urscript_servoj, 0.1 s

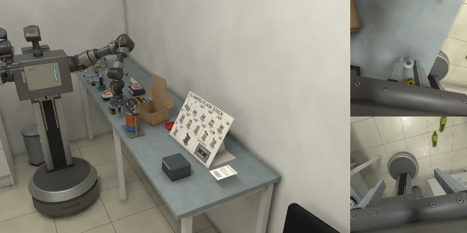R joints 142 31 -89 126 -84 53 -171, 343 -181 350, 0 0 -100, 0 -100 0, 110. L joints -47 131 20 124 -47 5 -30, 409 420 37, 0 0 -100, 1 -100 0, 23. Torso joints 699. Base. Camera 2345 -129 1039, -79 40 -46, 45 89 -1
servoj([2.4859, 0.5326, -1.5520, 2.1933, -1.4651, 0.9194, -2.9897]) # right
rq_move(0) # right
servoj([-0.8167, 2.2793, 0.3421, 2.1557, -0.8247, 0.0881, -0.5277]) # left
rq_move(202) # left
set_torso([0.699])
set_base([0.000, 0.000, 0.0000])

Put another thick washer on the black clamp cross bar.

servoj([2.4843, 0.5320, -1.5525, 2.1935, -1.4644, 0.9176, -2.9890]) # right
servoj([-0.6983, 2.2943, 0.3625, 2.1348, -0.8978, 0.2187, -0.5347]) # left
rq_move(233) # left
set_base([0.000, 0.000, 0.0001])
